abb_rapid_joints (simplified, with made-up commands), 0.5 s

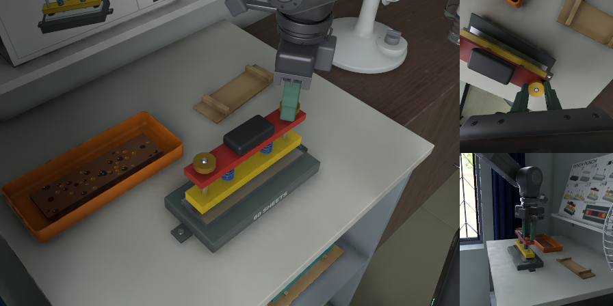R joints -6 23 99 0 58 168, 463 -19 127, 0 0 -100, 31 -95 0, 27. Torso joints 427. Camera 273 478 576, 34 -59 -73, -85 -53 3
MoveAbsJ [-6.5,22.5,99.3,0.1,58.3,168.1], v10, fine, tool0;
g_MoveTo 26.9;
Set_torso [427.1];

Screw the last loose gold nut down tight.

MoveAbsJ [-6.5,22.5,99.4,0.1,58.3,167.9], v10, fine, tool0;
g_MoveTo 37.9;
